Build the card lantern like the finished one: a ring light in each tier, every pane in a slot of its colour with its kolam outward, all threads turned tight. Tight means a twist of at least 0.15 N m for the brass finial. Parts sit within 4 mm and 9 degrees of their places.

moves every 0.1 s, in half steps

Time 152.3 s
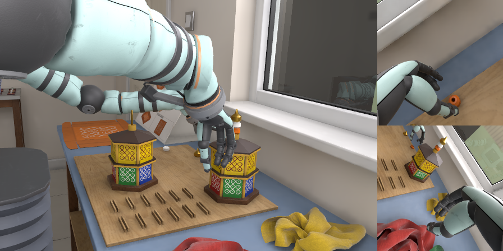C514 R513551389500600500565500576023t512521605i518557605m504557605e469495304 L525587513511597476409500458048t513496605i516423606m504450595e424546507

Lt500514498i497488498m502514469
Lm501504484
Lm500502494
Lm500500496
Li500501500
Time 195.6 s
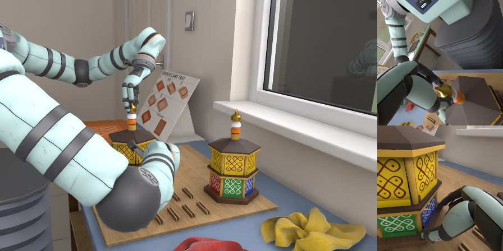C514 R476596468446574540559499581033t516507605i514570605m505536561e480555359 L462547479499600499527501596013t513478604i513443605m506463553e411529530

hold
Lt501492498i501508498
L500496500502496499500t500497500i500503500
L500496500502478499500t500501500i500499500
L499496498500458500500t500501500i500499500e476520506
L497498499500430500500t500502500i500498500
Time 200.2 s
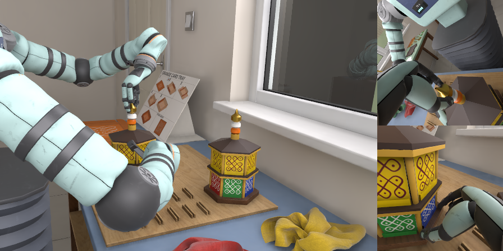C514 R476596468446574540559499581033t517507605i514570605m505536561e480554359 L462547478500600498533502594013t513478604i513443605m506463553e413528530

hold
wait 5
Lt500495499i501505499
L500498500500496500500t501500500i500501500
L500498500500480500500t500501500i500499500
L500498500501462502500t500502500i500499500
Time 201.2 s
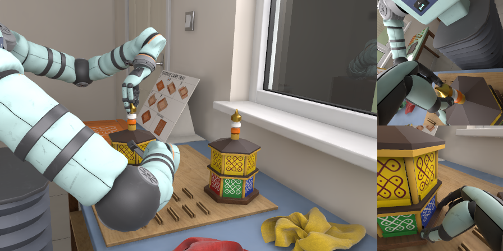C514 R476596468446574540559499581033t517507605i514570605m505536561e480554359 L462547479500600499527501596015t514480604i513442606m506463553e411529530

L500498500501438502500t500502500i500498500
L500498500500416500500t500503500i500497500e449528517
L498498501500406500500t500504500i500495500m500501503
L498498501500406500500m500501506e449514517
L499498498500408500500t499502500m500501506
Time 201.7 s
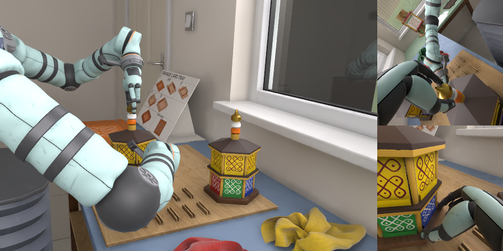C514 R476596468446574540559499581033t517507605i514570605m505536561e480555359 L462547479499600500453500588021t513484604i513437606m506464556e398533535

L501498497500406500500m499500505e468492514
L500498500500406500500m499499504
L500498500500406500500t500501500e503474508
L499498498500406500500
L502496499500404500500
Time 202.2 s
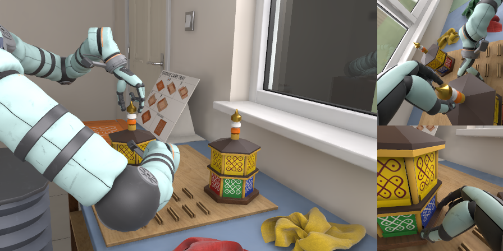C514 R476596468446574540559499581033t517507605i514570605m505536561e480555359 L462547479500600500402500519022t513485604i513436606m505463562e396527538

L502498499498404501500
L501498497498408501500
L499496498500424500500e567434478
L500494500500442500500
L500496500500468500500
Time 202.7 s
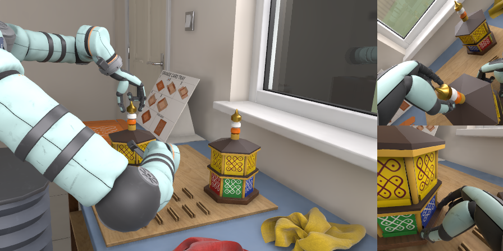C514 R476596468446574540559499581033t517507605i514570605m505536561e480554359 L462547479500600499416499446023t513485604i513436606m505463562e412509534

hold
L498498501500498500500
hold
hold
L499498498t500497500i500504500
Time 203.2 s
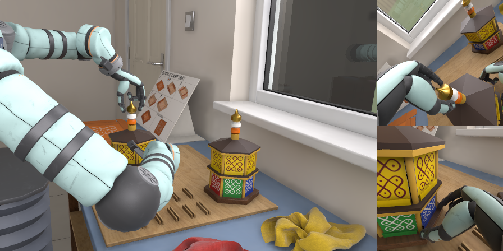C514 R476596468446574540559499581033t517507605i514570605m505536561e480554359 L462547479500600500419500442023t513485604i513436606m505463562e414507534

Lt500495500i500506500
hold
Lt500496500i500506500
Lt500497500i500506500
Lt500496500i500506500
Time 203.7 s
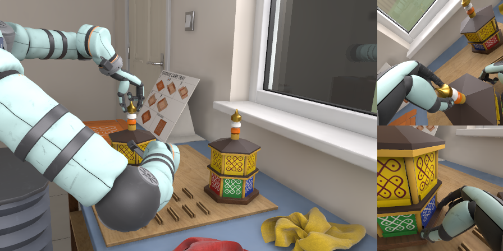C514 R476596468446574540559499581033t517507605i514570605m505536561e480554359 L462547479500600500419500442014t513480604i513443606m505463562e414507534

Lt500498500i500504499
L499498498500504500500t500494498i501508497m500500498
L499498498500522500500t501490497i502511496m500500497
L499498498500544500500
L499498498498572501500t500490498i501512497m500500497e440586518
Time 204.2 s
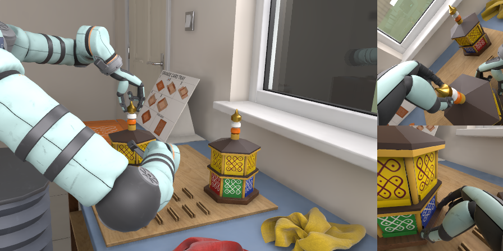C514 R476596468446574540559499581033t516507605i514570605m505536561e480554359 L463547478499600499407499464013t513479604i513444605m505463559e410513536

L497498499498596501500
L498498501499606498500t501490498m500500497
L500498500501608497500e447558499
L500498500501608497500
L500498500499608498500t499490498m500500498e500530488
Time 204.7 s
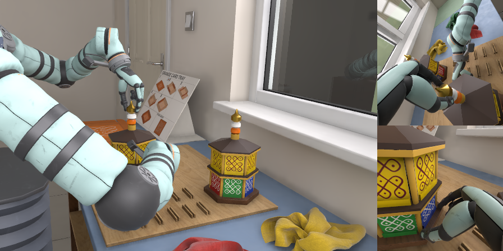C514 R476596468446574540559499581033t516507605i514570605m505536561e480554359 L462547479499600500419500558012t514478604i512444605m505463556e394531537

L500498500500608500500
L500498500500608500500e546506482
L500498500500610500500t499491498m500500498
L500498500500608500500
L500496500500588500500
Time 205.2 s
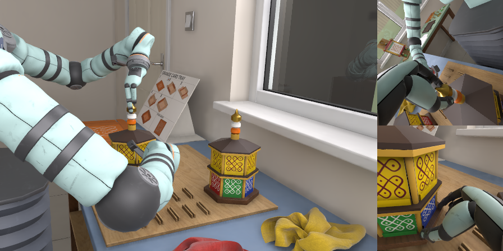C514 R476596468446574540559499581033t517507605i514571605m505536561e480555359 L462547479500600499504501600012t514478604i512444606m505463553e406531533

L500496500500566500500e547480481
L500498500503538501500
L500498500503514501500
hold
hold
Lt499495499i501506499
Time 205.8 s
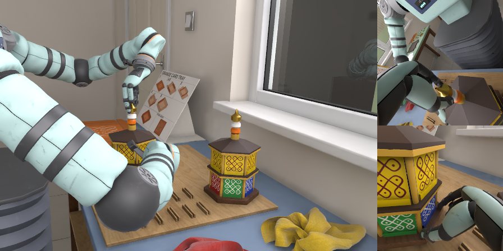C514 R476596468446574540559499581033t517508605i514571605m505536561e480555359 L462547479500600499528501596012t514478604i512444606m505463553e412529530

L500496500500496500500t500501500i500501500
L500496500500478500500i500499500
L499498498500458500500t500502500i500499500
L499498498501430502500t500502500i500498500
L500498500501406502500t500503500i500497500e443524518
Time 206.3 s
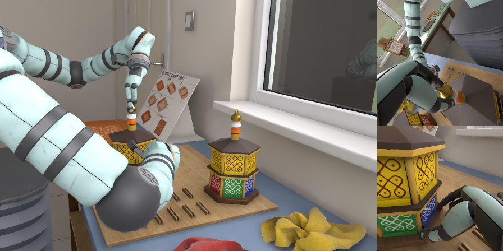C514 R476596468446574540559499581033t517507605i514570605m505536561e480555359 L463547479499600500486500599017t513481604i512441606m505463553e406531533

L498498501500396500500t500506500i500493499m500501503
L497498499500396500500i500495499m500501506e447506518
L499498498502396499500t499502500i500497500m500500507
L502498499502396499500m500500505e483482514
L502498499500396500500m500499504
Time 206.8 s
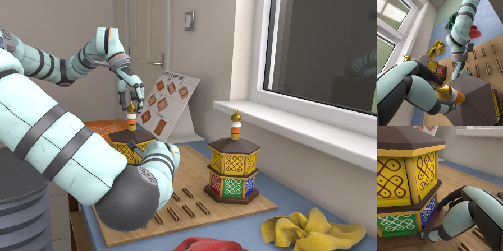C514 R476596468446574540559499581033t517508605i514571605m505536561e480554359 L462547479499600500409499542023t513485604i512436606m505464560e394530538

L502498499500394500500
L500498500500394500500e554450495
L500496500499398498500
L502496499499414498500
L502496499500436500500
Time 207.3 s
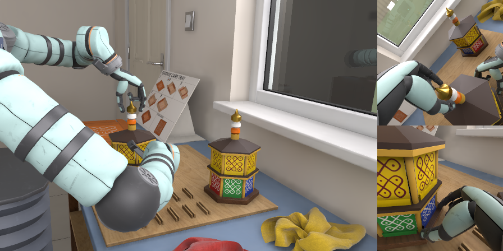C514 R476596468446574540559499581033t517508605i514571605m505536561e480555359 L463547479500600500410500456023t513485604i512436606m505463562e408515536

L500496500500464500500
hold
hold
hold
L499498498t500495500i500506500
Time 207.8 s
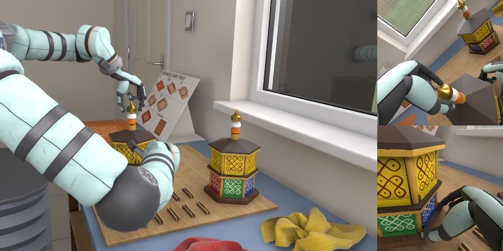C514 R476596468446574540559499581033t517508605i514571605m505536561e480555359 L462547479500600500415500447023t513485604i512436606m505463562e412509535

L498498497
Lt500495500i500507500
Lt500496500i500507500
Lt500496500i501507500
Lt500496500i500502499
Lt500498499i501506498
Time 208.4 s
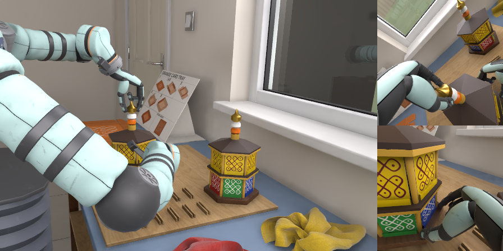C514 R476596468446574540559499581033t517507605i514571605m505536561e480555359 L462547479500600499415500447014t513479605i513443606m505463562e412509534

L499498498501504502500t500494498i501510497m500500499
L500498500500522500500t501490497i502514496m500500497
L499498498500544500500e461558514
L497498499500572500500t501490498m500500497
L497498499500596500500i502513497m500500497
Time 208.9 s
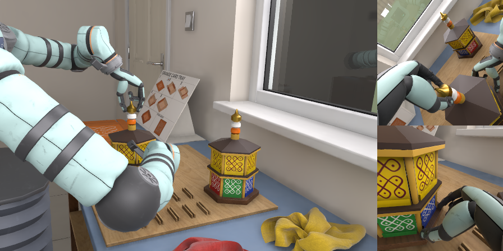C514 R476596468446574540559499581033t517507605i514570605m505536561e480554359 L462547478499600500403499478013t513478604i512444605m505463559e404519537

L497498499499606498500e432568509
L499498498499608498500m500500497
L500498500499608498500e478540493
L500498500500608500500
L500498500500608500500t499490497m500500498e530516483
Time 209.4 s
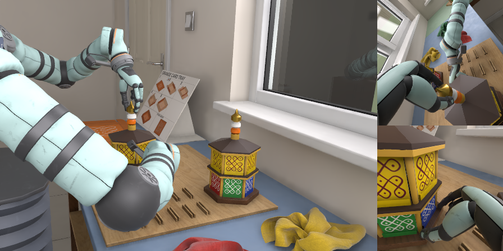C514 R476596468446574540559499581033t517507605i514570605m505536561e480554359 L462547479499600500429499571012t514478604i512444606m505463556e395531537

L500498500498608501500
L500498500500608500500
L500498500499604498500m500499498e567482478
L500498500500588500500
L500498500502566499500
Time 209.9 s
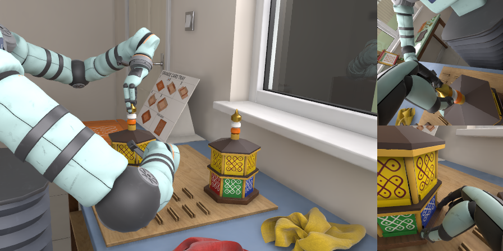C514 R476596468446574540559499581033t517508605i514571605m505536561e480555359 L462547479499600499518501598013t513479604i512444606m505462553e410529532

L500496500502536499500
hold
hold
Lt499492498i501510497
L499498498501496502500t500497499i501503499
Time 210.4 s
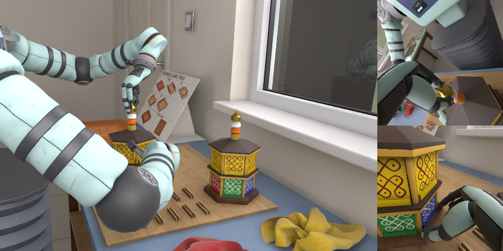C514 R476596468446574540559499581033t517508605i514571605m505536561e480555359 L462547479500600499533501594013t513479604i512444606m505462552e413527531

L500498500500478500500t500501500i500499500
L500498500502456499500t500501500
L498498501503428501500t500502500i500498500e457526514
L497498499500406500500t500502500i500498500
L500498500500394500500t500506500i500493500m500501502
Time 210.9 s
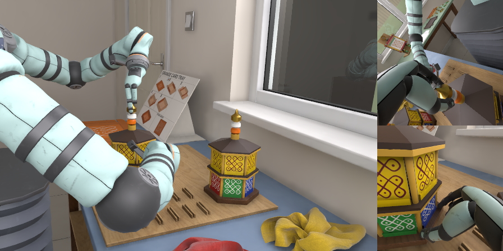C514 R476596468446574540559499581033t517508605i514571605m505536561e480555359 L462547479499600500481499598018t513482604i513441606m505462552e403531534

L500498500500392500500t500506500i500493499m500501505e445506519
L499498498500394500500t500503500i500496499m500502506
L499498498500394500500m500501506e477482513
L500498500500394500500t500499500i500501500m500500505
L502498499500392500500e528462503
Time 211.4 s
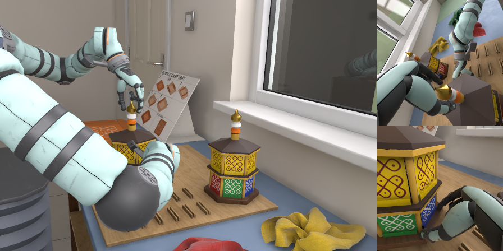C514 R476596468446574540559499581033t517508605i514571605m505536561e480554359 L462547479499600500407499536023t513486604i513436605m505464560e395527539

L502498499500392500500
L502496499501396497500m500500501
L502496499501412497500
L500496500500434500500
L500496500500464500500
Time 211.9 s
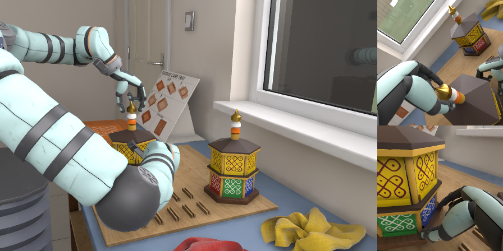C514 R476596468446574540559499581033t517508605i514571605m505536561e480554359 L462547479500600500412500453023t513485604i513436605m505464562e411511535

L500496500500488500500
hold
hold
L499498498t500498500i500502500
L499500498498500501500t500496500i500504500
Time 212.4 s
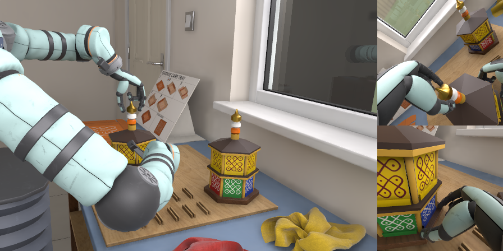C514 R476596468446574540559499581033t517508605i514571605m505536561e480554359 L462547479500600500415500448022t513485604i513437605m505464562e412509535

Lt500496500i500504500
Lt500496500i500504500
Lt500497500i500504500
Lt500497500i500504500
Lt499497500i500504500
L499498498500504500500t499497500i500499500
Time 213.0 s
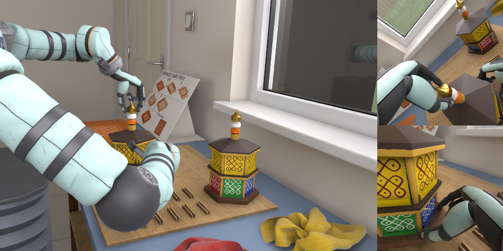C514 R476596468446574540559499581033t517508605i514571605m505536561e480554359 L462547479499600499415499448014t513480604i513442605m505464562e412509535

L499498498500522500500t500499500i501502500e481534508
L499498498500544500500t501495499i501507498m500500499
L498498501500572500500t501492498i501512497m500500497
L497498499499596498500t500491498
L497498499499606498500t500491498i502512497m500500497e432568509
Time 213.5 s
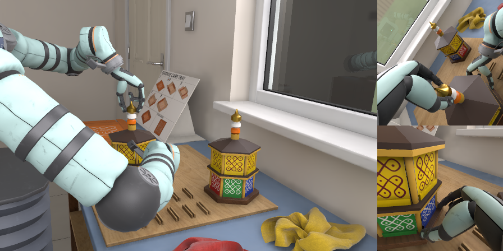C514 R476596468446574540559499581033t517507605i514570605m505536561e480555359 L462547478499600500400499498012t514478604i512443605m505463560e400522538

L498498501499608498500m500500497
L500498500499608498500e481538493
L500498500499608498500m500500497
L500498500497608499500e532516484
L500496500498610501500
